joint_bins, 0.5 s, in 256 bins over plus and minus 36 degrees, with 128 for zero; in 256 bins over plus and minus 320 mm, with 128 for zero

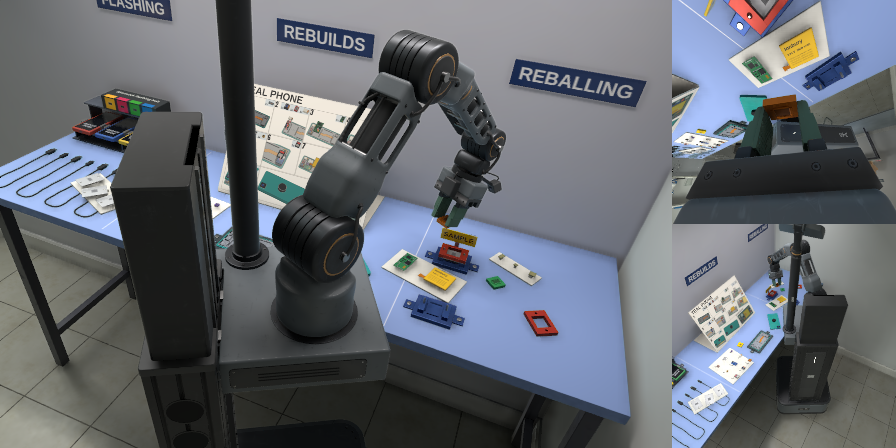R joints -35 32 101 3 66 7, 388 239 166, -30 -15 -94, 44 -90 0, 33. Torso joints 558. Base. Camera -35 -636 790, 15 80 -58, 99 -15 6

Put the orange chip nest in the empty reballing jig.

155 111 170 147 101 159 82 128 128 128 128
